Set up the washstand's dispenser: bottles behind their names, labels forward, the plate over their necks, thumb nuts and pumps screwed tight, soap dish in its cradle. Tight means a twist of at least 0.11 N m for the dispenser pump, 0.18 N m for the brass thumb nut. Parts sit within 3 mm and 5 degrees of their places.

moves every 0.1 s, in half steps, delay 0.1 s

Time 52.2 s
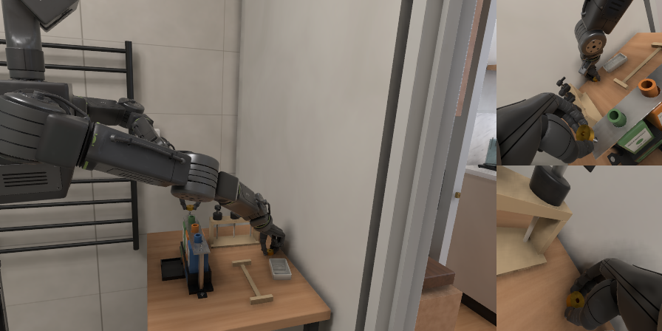C513 R523626487500600499576501565018t513522604i520553605m505554605r492534553l483533548e472547414 L457592491500600500404500473017t513476605i520446605m506447605r491464547l481465543e390524542

R496472495i498493498r500500498l500500498
R490452489502498499500e534454470
R477424474502490499500t502515496r500500498l500500498
R458404455500480500500
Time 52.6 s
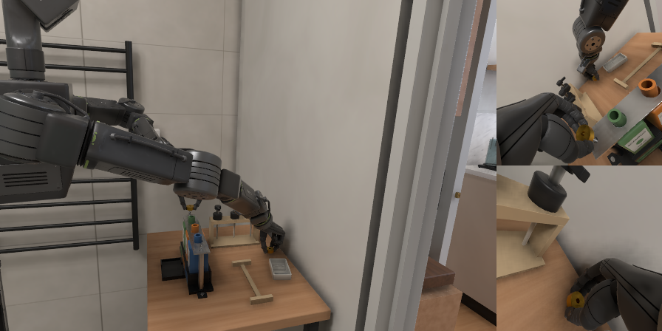C513 R522623487500600500576500565018t513523604i520553605m505554605r492533550l482533546e474544412 L457592491500600500404500473017t513476605i520446605m506447605r491464547l481465543e390524542

R439396434501468502500t502517495i499492498m500490496r500501498l500501498
R422398416501460502500t502519494i499491497
R410408403501454502500t502521493i499490497m500489495e542410369
R403416397501450502500r500501499l500501499
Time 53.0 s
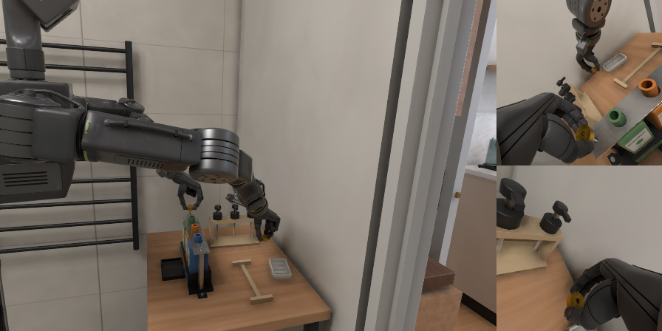C513 R515609479501600500567499574018t513523604i520552605m505554605r492534548l482534544e485530396 L457592491500600500404500473017t513476605i520446605m506447605r491464547l481465543e390524542

R398426392499448503500t502521493
R395434389499446503500
R392442388499446503500e493432380
R390448387499444503500r499501499e485448381
